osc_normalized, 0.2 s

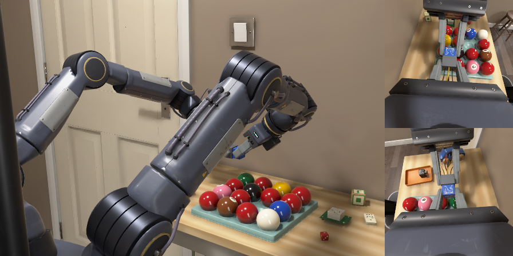R 604 -111 128, 4 73 -68, 100 -6 0, 27. L 605 -71 125, -3 -78 -63, -100 4 0, 31. Base. Camera -406 -664 492, 79 56 -25, 58 -82 -1

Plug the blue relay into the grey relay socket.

[0.005, 0.001, -0.003, 0.046, 0.000, 0.052, 0.98, 0.000, 0.000, 0.000, 0.000, 0.000, 0.000, 1.00, 0.000, 0.000, 0.000]
